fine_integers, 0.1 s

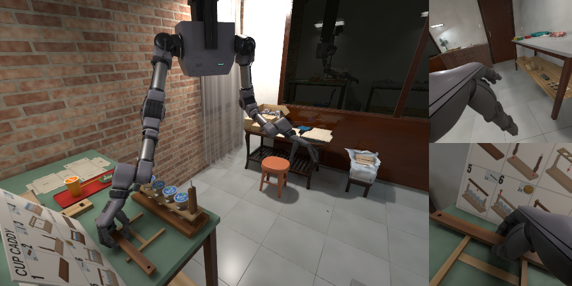R 584 -519 827, 32 20 -93, 54 -84 0, 20, tips 15 28 124, 22 64 125, 5 63 125, -12 41 57, -28 39 52. L 458 353 874, 44 -22 -87, -75 -62 -23, 96, tips 15 12 123, 26 -105 124, 5 -106 125, -16 -106 122, -40 -102 103. Base. Camera 1137 -369 1380, -86 31 -40, 35 94 -3
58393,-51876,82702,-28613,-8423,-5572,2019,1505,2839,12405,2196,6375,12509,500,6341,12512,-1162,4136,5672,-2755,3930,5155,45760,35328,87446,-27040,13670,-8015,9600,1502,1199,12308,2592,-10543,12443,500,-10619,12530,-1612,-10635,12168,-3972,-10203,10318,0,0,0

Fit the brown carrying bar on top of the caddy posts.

58393,-51877,83402,-28615,-8426,-5567,519,1786,5328,11475,2094,5047,12087,500,5035,11913,-1162,4236,5572,-2735,3949,5121,45740,35332,87451,-27041,13668,-8015,9600,1500,1195,12310,2591,-10540,12445,500,-10616,12531,-1612,-10634,12168,-3972,-10201,10319,-11,-7,0
